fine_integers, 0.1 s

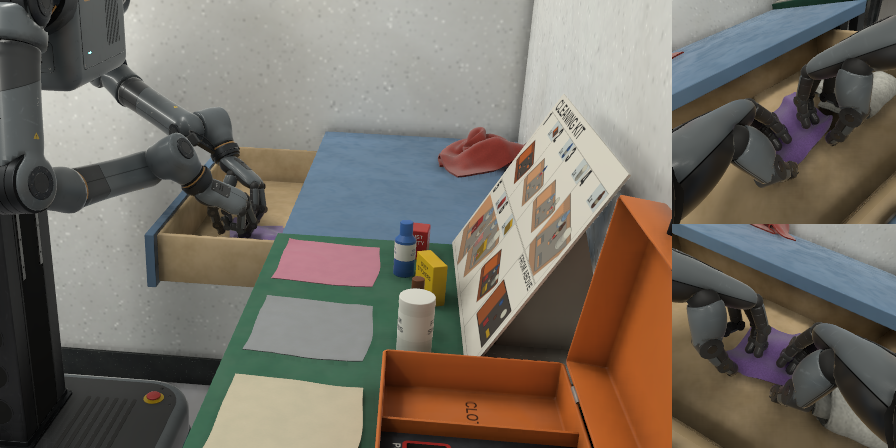R 350 70 713, -4 34 -94, 100 6 -2, 27, tips 17 25 123, 25 68 125, 6 68 124, -13 40 66. L 351 136 711, -10 -32 -94, -97 22 3, 26, tips 17 -25 124, 25 -68 124, 6 -68 125, -13 -40 67. Base. Camera 684 -1485 1336, -7 93 -36, 100 9 3
34986,7039,71260,-19610,-20749,-3185,2662,1694,2515,12345,2546,6829,12468,560,6824,12446,-1309,3998,6638,35105,13586,71070,17754,-22201,2781,2648,1682,-2508,12373,2543,-6800,12450,560,-6813,12483,-1310,-4016,6677,0,0,0

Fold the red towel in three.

33823,6996,72751,-19590,-20657,-2942,2640,1684,2527,12345,2534,6809,12463,560,6831,12527,-1328,3988,6639,33946,13555,72562,17731,-22104,2579,2647,1675,-2476,12402,2539,-6849,12441,560,-6796,12478,-1323,-4015,6688,4,2,2
